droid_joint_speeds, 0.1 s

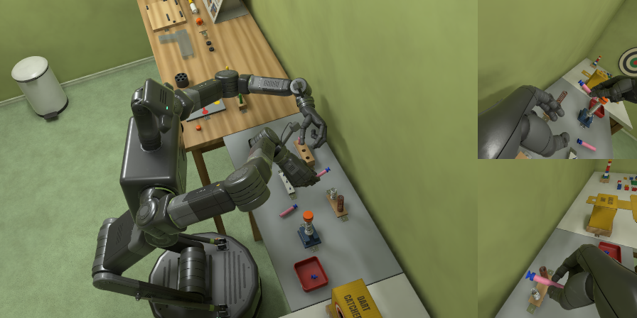R joints 127 11 -118 107 -106 85 -3, 527 -35 177, 52 28 -81, 36 -93 -9, 0, tips 16 36 124, 16 57 125, 7 44 65, -10 42 58, -22 41 53. L joints 66 48 -56 81 131 -59 5, 526 133 155, -45 -79 -42, -87 50 0, 26, tips 15 -26 125, 24 -67 126, 6 -67 125, -10 -41 66, -21 -39 59. Torso joints 230. Base. Camera 416 -1013 1466, -8 64 -76, 99 -3 -14

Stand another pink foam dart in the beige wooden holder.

[-0.07, -0.06, -0.06, 0.40, -0.81, -0.38, 0.04, 1.00, 0.000, 0.000, 0.000, 0.000, 0.000, 0.000, 0.000, 0.000, 0.000, 0.000, 0.000, 0.000, 0.000, 0.000, 0.000, 0.00, 0.00, 0.00, 0.00, 0.00, 0.00, 0.00, 0.73, 0.000, 0.000, 0.000, 0.000, 0.000, 0.000, 0.000, 0.000, 0.000, 0.000, 0.000, 0.000, 0.000, 0.000, 0.000, -0.001, 0.000, 0.000, 0.00]
